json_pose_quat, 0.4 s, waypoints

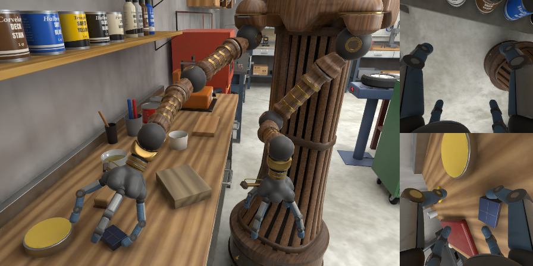R 1067 4 943, 70 6 -72, -56 67 -49, 127, tips 0 -74 179, 74 0 179, 0 73 179, -74 0 179. L 550 229 793, 0 0 -100, 0 -100 0, 195, tips 0 110 179, 110 0 179, 0 -110 179, -110 0 179. Camera 1279 589 1466, -65 -65 -40, -70 71 -1
{"right": {"position": [1.067, 0.004, 0.943], "rotation": [0.355, -0.388, 0.841, -0.129], "gripper": 0.127, "thumb": [0.000, -0.074, 0.179], "index": [0.074, 0.000, 0.179], "middle": [0.000, 0.073, 0.179], "ring": [-0.074, 0.000, 0.179]}, "left": {"position": [0.550, 0.229, 0.793], "rotation": [0.000, -1.000, 0.000, 0.001], "gripper": 0.195, "thumb": [0.000, 0.110, 0.179], "index": [0.110, 0.000, 0.179], "middle": [0.000, -0.110, 0.179], "ring": [-0.110, 0.000, 0.179]}}

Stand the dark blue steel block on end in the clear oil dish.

{"right": {"position": [1.068, 0.003, 0.934], "rotation": [0.356, -0.387, 0.840, -0.130], "gripper": 0.128, "thumb": [0.000, -0.075, 0.179], "index": [0.073, 0.000, 0.178], "middle": [0.000, 0.073, 0.178], "ring": [-0.073, 0.000, 0.178]}}
